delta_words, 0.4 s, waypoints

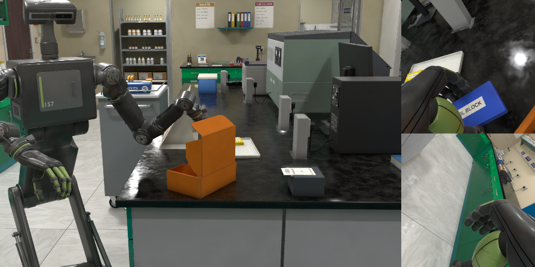R -416 459 1110, 17 95 -25, 98 -20 -9, 58, tips 14 10 124, 21 83 125, 4 83 125, -13 83 121, -27 85 109. L 45 493 1745, 3 100 -5, -86 0 -51, 51, tips 14 -12 124, 22 -78 126, 4 -79 125, -12 -79 122, -27 -87 110. Base. Camera 600, 0 25 97, 100 1 0

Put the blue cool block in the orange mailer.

R right 0 close 1t500500500i500500500m500500500r500500500l500500500 L left 20 up 20 near 60 cw 17 close 15t502479497i500511499m500507499r500504499l499498500 B500500499
